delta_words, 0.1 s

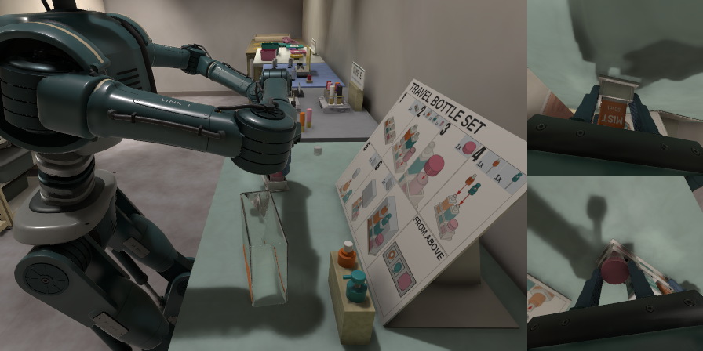R 25 371 759, 1 100 2, -84 0 54, 41. L 6 401 874, 12 71 -70, 99 -1 16, 47. Base. Camera 428, -1 46 89, 100 2 0

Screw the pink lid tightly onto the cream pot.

R down 1 open 15 L down 1 away 1 open 22 B500500500
